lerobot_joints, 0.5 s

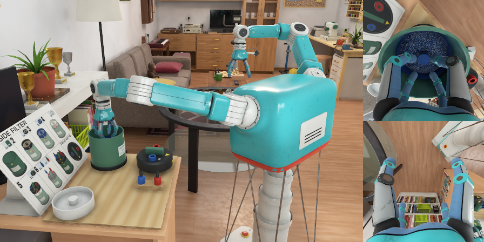R joints 127 66 -96 101 -55 90 147, 427 -208 320, 0 0 -100, 0 100 0, 126, tips 0 -73 123, 72 0 123, 0 72 123, -72 0 123. L joints 95 78 -102 66 -68 79 -48, 525 537 144, 0 0 -100, 64 -77 0, 42, tips 0 27 123, 27 0 123, 0 -28 123, -28 0 123. Torso joints 343. Base. Camera -588 1041 685, 71 -59 -38, -64 -77 0
{"right_j1.pos": 127.0, "right_j2.pos": 65.5, "right_j3.pos": -95.9, "right_j4.pos": 101.1, "right_j5.pos": -54.9, "right_j6.pos": 89.8, "right_j7.pos": 147.2, "right_grip.pos": 100, "right_thumb_x.pos": 0.0, "right_thumb_y.pos": -72.6, "right_thumb_z.pos": 123.2, "right_index_x.pos": 72.4, "right_index_y.pos": 0.0, "right_index_z.pos": 123.3, "right_middle_x.pos": 0.0, "right_middle_y.pos": 72.4, "right_middle_z.pos": 123.3, "right_ring_x.pos": -72.4, "right_ring_y.pos": 0.0, "right_ring_z.pos": 123.3, "left_j1.pos": 95.1, "left_j2.pos": 78.2, "left_j3.pos": -102.1, "left_j4.pos": 65.9, "left_j5.pos": -67.7, "left_j6.pos": 78.9, "left_j7.pos": -47.5, "left_grip.pos": 33, "left_thumb_x.pos": 0.0, "left_thumb_y.pos": 27.4, "left_thumb_z.pos": 123.5, "left_index_x.pos": 27.5, "left_index_y.pos": 0.0, "left_index_z.pos": 123.0, "left_middle_x.pos": 0.0, "left_middle_y.pos": -27.5, "left_middle_z.pos": 122.8, "left_ring_x.pos": -28.0, "left_ring_y.pos": 0.0, "left_ring_z.pos": 123.2, "t1.pos": 342.6, "forward.pos": 0.0, "left.pos": 0.0, "turn_left.pos": 0.0}

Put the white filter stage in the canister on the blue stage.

{"right_j1.pos": 127.1, "right_j2.pos": 65.6, "right_j3.pos": -95.8, "right_j4.pos": 101.1, "right_j5.pos": -54.8, "right_j6.pos": 89.9, "right_j7.pos": 147.2, "right_grip.pos": 100, "right_thumb_x.pos": 0.0, "right_thumb_y.pos": -72.5, "right_thumb_z.pos": 123.2, "right_index_x.pos": 72.3, "right_index_y.pos": 0.0, "right_index_z.pos": 123.3, "right_middle_x.pos": 0.0, "right_middle_y.pos": 72.3, "right_middle_z.pos": 123.3, "right_ring_x.pos": -72.3, "right_ring_y.pos": 0.0, "right_ring_z.pos": 123.3, "left_j1.pos": 100.7, "left_j2.pos": 85.6, "left_j3.pos": -101.8, "left_j4.pos": 66.1, "left_j5.pos": -68.5, "left_j6.pos": 86.7, "left_j7.pos": -52.6, "left_grip.pos": 33, "left_thumb_x.pos": 0.0, "left_thumb_y.pos": 27.3, "left_thumb_z.pos": 123.5, "left_index_x.pos": 27.9, "left_index_y.pos": 0.0, "left_index_z.pos": 122.9, "left_middle_x.pos": 0.0, "left_middle_y.pos": -27.6, "left_middle_z.pos": 122.8, "left_ring_x.pos": -28.1, "left_ring_y.pos": 0.0, "left_ring_z.pos": 123.2, "t1.pos": 341.7, "forward.pos": 0.0, "left.pos": 0.0, "turn_left.pos": 0.0}
